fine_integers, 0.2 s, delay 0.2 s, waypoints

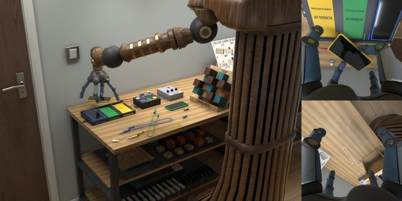R 411 -496 283, 0 0 -100, 0 100 0, 195, tips 0 -110 179, 109 0 179, 0 109 179, -109 0 179. L 747 477 75, 1 1 -100, -74 67 0, 64, tips 0 42 178, 116 0 177, 0 -42 178, -116 0 177. Base. Camera -1158 1356 938, 77 -51 -39, -55 -83 -1
41112,-49607,28324,-6,-31396,-6,19540,0,-10960,17892,10945,2,17896,1,10941,17898,-10945,2,17896,74702,47740,7524,-12704,28584,79,6424,0,4163,17795,11599,2,17654,-29,-4221,17788,-11555,-9,17689,0,0,0

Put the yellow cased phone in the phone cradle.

41137,-49641,28298,-4,-31408,8,19540,0,-10955,17894,10935,2,17900,1,10935,17900,-10935,2,17900,67442,42207,8002,-5236,30973,-13,4989,0,2816,17245,11562,1,17670,-25,-2193,16975,-11515,-9,17706,-12,13,3
